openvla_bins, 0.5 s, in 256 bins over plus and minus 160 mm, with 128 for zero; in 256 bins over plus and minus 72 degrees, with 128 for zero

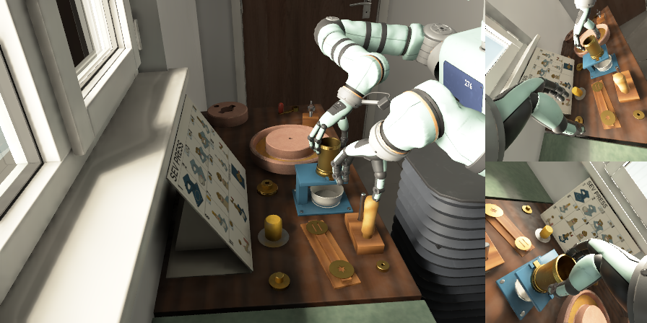R 219 -37 984, 7 85 52, -95 20 -22, 56, tips 13 5 104, 18 73 105, 3 73 105. L 207 44 699, 5 85 52, 60 39 -70, 58, tips 13 -4 105, 18 -74 106, 4 -75 105. Base. Camera 661, -5 -85 -52

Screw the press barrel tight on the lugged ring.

129 128 129 123 45 78 178 128 128 128 128 128 128 128 128 128 128 128 128 128 128 128 185 128 128 128 128 128 128 128 128 128 128 128 128
